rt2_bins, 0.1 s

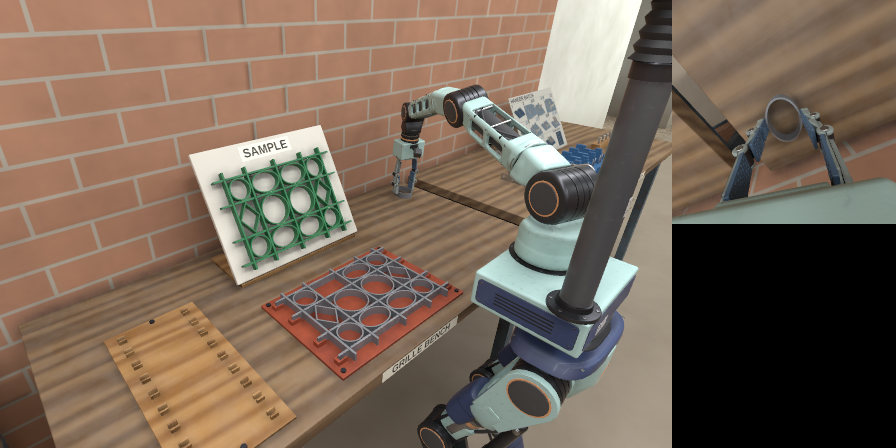R 668 -299 35, 7 -2 -100, 24 97 -1, 57. Base. Camera -234 847 650, 66 -59 -48, -67 -75 0

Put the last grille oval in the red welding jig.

0 128 128 134 128 128 128 165 128 128 128
